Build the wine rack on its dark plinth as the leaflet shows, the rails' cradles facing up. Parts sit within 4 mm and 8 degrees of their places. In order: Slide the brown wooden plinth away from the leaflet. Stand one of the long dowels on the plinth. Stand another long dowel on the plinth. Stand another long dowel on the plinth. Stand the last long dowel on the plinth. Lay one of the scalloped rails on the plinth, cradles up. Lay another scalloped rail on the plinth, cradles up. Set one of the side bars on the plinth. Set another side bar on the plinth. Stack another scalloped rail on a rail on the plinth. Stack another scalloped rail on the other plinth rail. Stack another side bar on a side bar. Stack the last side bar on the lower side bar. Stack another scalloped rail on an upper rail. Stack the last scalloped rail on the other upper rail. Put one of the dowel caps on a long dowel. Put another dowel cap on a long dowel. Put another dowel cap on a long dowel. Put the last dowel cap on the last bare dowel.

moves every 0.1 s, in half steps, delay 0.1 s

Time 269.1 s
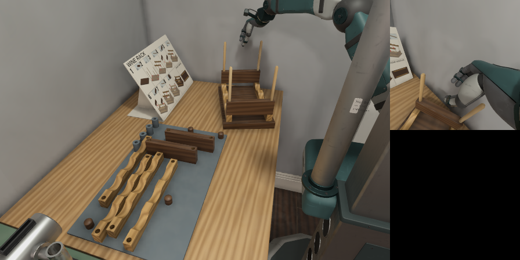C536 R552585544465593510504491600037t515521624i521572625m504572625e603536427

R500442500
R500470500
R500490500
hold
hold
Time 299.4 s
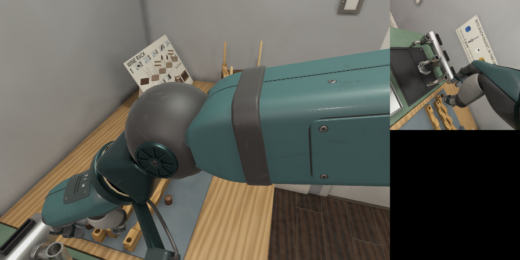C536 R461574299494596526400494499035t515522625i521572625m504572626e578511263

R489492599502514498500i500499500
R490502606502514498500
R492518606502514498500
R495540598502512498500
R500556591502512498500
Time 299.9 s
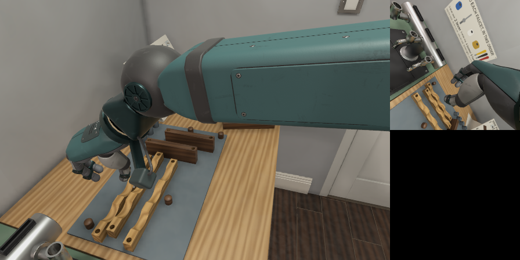C536 R458577328500596528401496513034t515522625i521571625m504571626e566517273

R504572580502510498500
R506584566502508500500
R507592558502508500500
R508592554502506500500
R508594552502506498500
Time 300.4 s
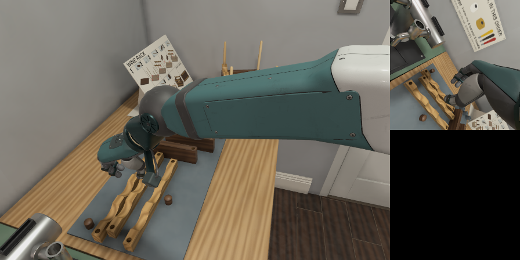C536 R459600346504596529402497521034t515522625i521571625m504571626e558523282

R508594552500506498500
R506594552500506500500
R506594554502506500500
R506592552502506500500
R507590550500506500500
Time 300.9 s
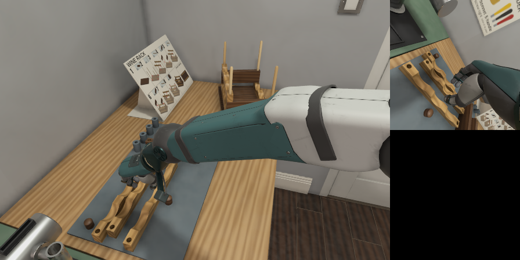C536 R461623358506595529404498526034t515522625i521571625m504571626e551532291

R506576541500504500500
R505556531500502500500
R506528517502502500500
hold
hold
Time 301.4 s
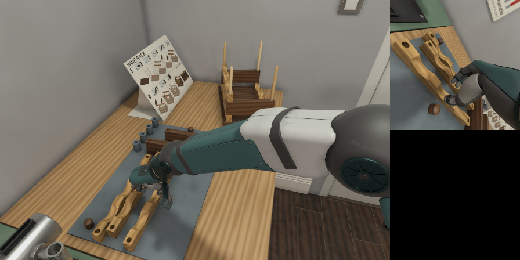C536 R462638367508595529405499530034t515522625i521571625m504571626e545542299

hold
R500518502
R500536502
R500542502
R500538500
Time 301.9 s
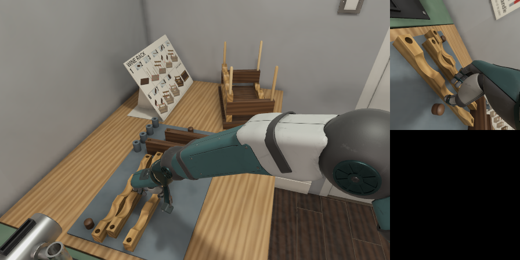C536 R462643367508595529405499530034t515522625i521571625m504571626e544544300

R500536498
R500532498
R500518500
R500504500
hold
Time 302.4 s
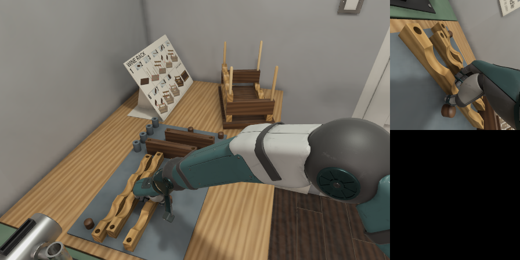C536 R462650367508595529405499530034t515522625i521570625m504571626e542548302

Rt500506500i500495500m500494500
hold
Rt500506500i500495500m500494500
Rt500505500i500495500m500494500
Rt500500499i500495500m500494500
Ri500495500m500499499
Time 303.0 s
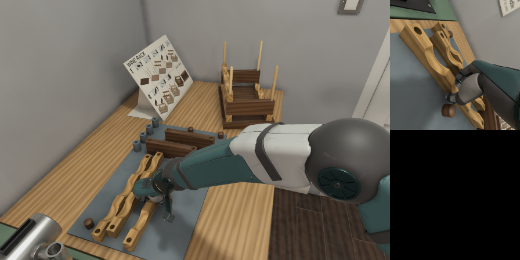C536 R462650367508595529405499530022t515528625i521565625m504564626e542548302

Rt500508498i500497499m500497498
Rt501518496i500493498m500495498
Rt502526492i499488495m501492497
Rt503526491i499486494m501491496
Rt503525492m501490496
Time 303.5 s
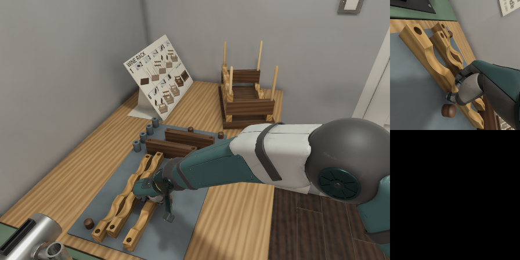C536 R462650367508595529405499530019t515529624i520562625m504563626e542548302

Ri500486495
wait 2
R500474500
R500446500
R505428497
R514428488
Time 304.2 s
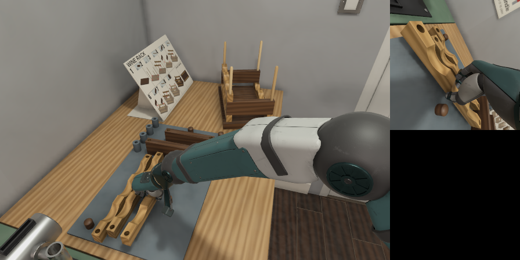C536 R462643367508595529405499530018t516530624i521563625m505563626e544545300

R532430473
R553434457
R565436447
R571438444
R572438442
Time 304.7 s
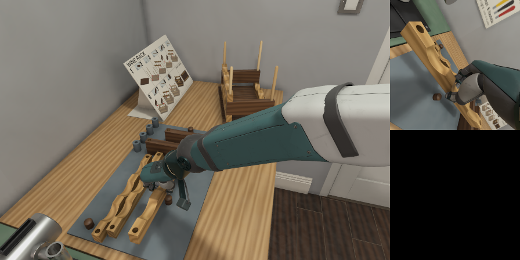C536 R474625357507595530405498530018t516530624i521563625m505563626e555529291

R573438442
R573440442
R572440440498500498500
R564436437498498498500
R555434431498494498500
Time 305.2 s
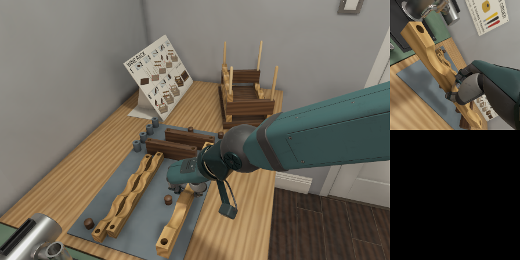C536 R495607339507595530404498529018t516530624i521563625m505563626e580512271

R538432423500490498500
R519432418500486498500
R493434414498482498500
R472438415498480498500
R456442414500476500500
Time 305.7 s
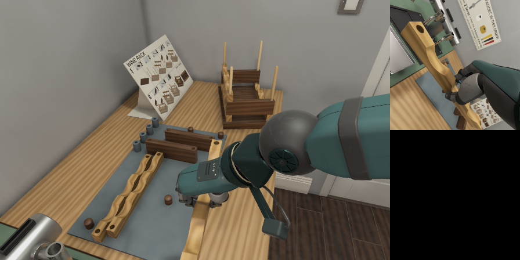C536 R498591320504595531401499517018t516530625i521563625m505563626e594509259

R448446413500476500500
R444446415500476500500
R442446414500476500500
R443446412500476500500
R444448413500476500500
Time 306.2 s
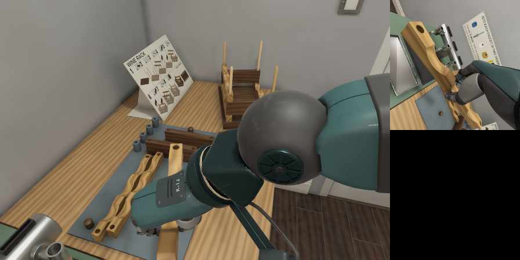C536 R484575296497595532400499493018t516530625i521563625m505563626e597509257

R453456426500480500500
R464468444500486500500
R479482466
R492492485500496502500
R499498494
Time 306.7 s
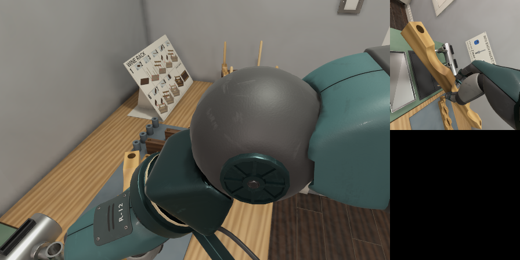C536 R476568284493595532402499482018t516530625i521563625m505563626e593509258

hold
hold
hold
B501500500
B505500500
B510500499
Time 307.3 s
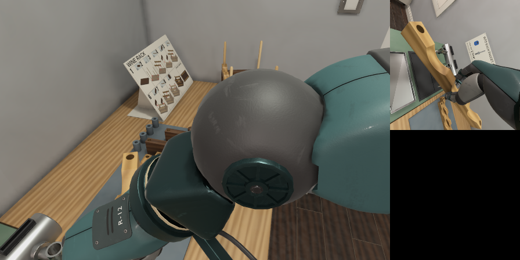C536 R476568284493595532402499481018t516530625i521563625m505563626e594509258

B516500498
B521500497
B527500496
B532500495
B537500495
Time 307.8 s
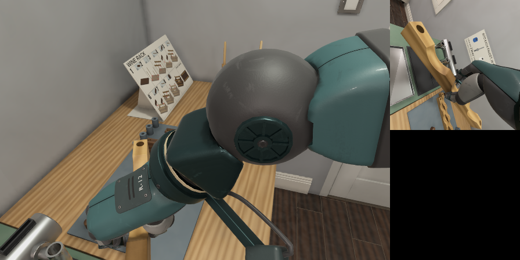C536 R479568294493595532402499482018t516530625i521563625m505563626e597509267

B541500494
B546500494
B551500493
B554500493
B557499492
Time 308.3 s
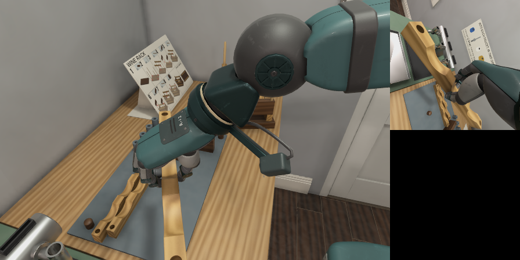C536 R488568322494595532401499484018t516530625i521563625m505563626e606509295

B561499492
B565499493
B567500493
B569499492
B571499490
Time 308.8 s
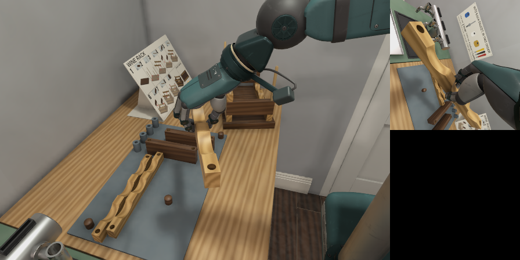C536 R501568357495595532401499487018t516530625i521563625m505563626e619509328

B572499491
B574499492
B574499491
B574499492
B574500492
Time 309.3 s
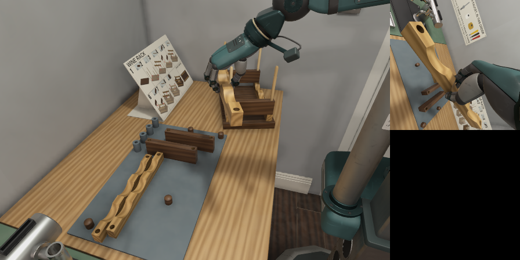C536 R516568395496595532400499491018t516530625i521563625m505563626e631509358

B574500491
B573499489
B571499490
B569499492
B567500493
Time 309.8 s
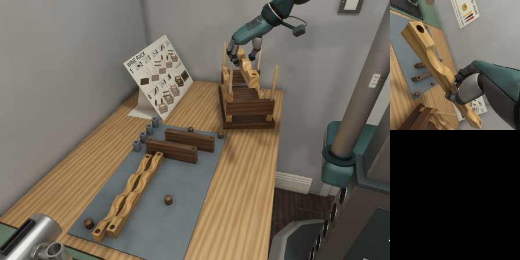C536 R534568436497595532400499494018t516530625i521563625m505563626e647509394

B564500493
B562500492
B558499491
B555499492
B551500494
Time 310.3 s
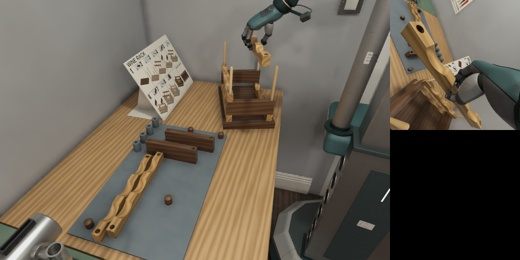C536 R552568473498595532400499498018t516530625i521563625m505563626e665509431

B546500496
B542500494
B537500495
B532500496
B527500496
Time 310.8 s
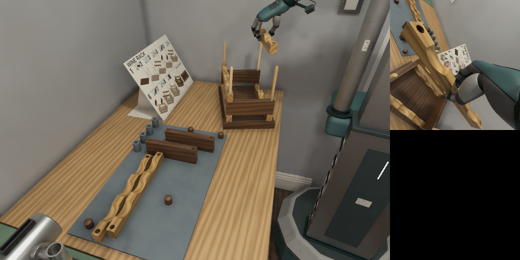C536 R564568496499595532400499499018t516530625i521563625m505563626e676509450

B522500496
B517500498
B511500499
B505500499
hold
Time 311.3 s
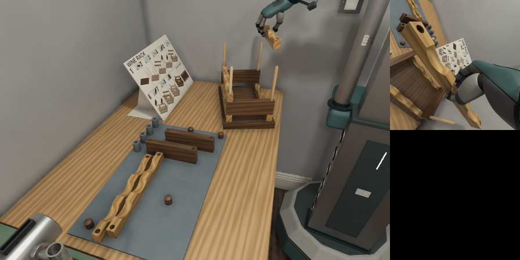C536 R569568505499595532400499500018t516530625i521563625m505563626e679509457

Rt501524492
hold
hold
hold
R509516497
R515532494
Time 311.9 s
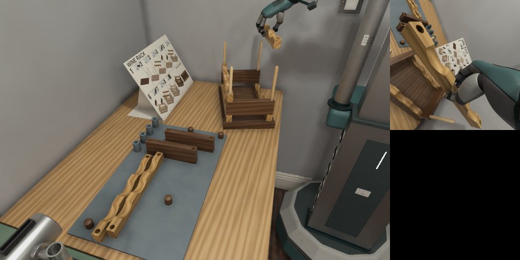C536 R569568505499595532400499500018t516530625i521563625m505563626e679509457

R517536493500498498500
R515532494
R509520497
hold
hold
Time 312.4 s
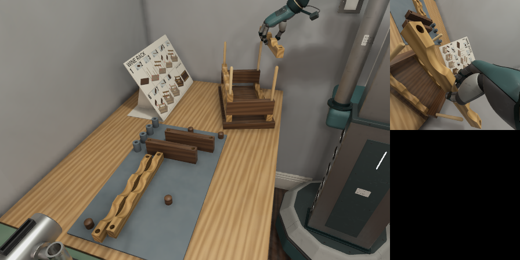C536 R572576504500595533400500500019t516530625i521563625m505563626e681509456

hold
R500510500
R500520498
R500524498
R500520498
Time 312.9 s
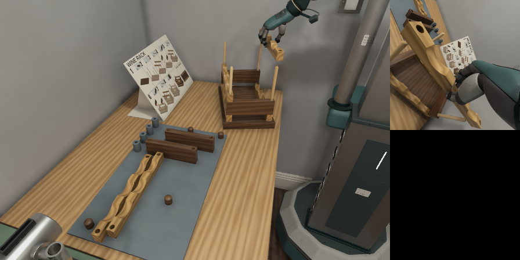C536 R572580504500595532400500500018t516530625i521563625m505563626e681509457

R500512498
hold
hold
hold
R502506500
R502512500500502502500
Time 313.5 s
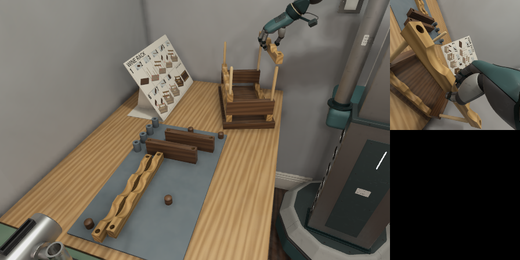C536 R572582503500595532400500500019t516530625i521563625m505563626e680509457

R500514500
R500514500
R500514500
R502512500
hold
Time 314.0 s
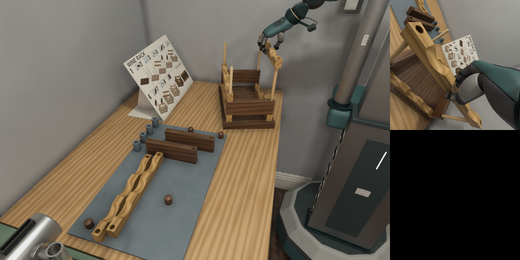C536 R572586503499595532400499500018t516530625i521563625m505563626e680509457

hold
R500500500
hold
hold
hold
R502516500
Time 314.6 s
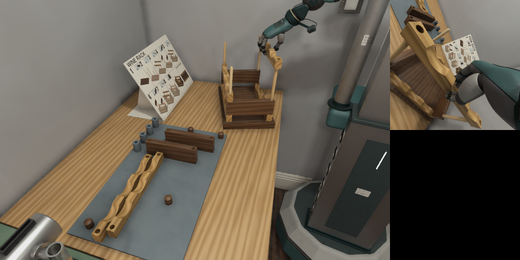C536 R572586503499595532400499500019t516530625i521563625m505563626e679509457

R502532500500498498500
R500540502
R500542502
R502550502502500500500
R502560500
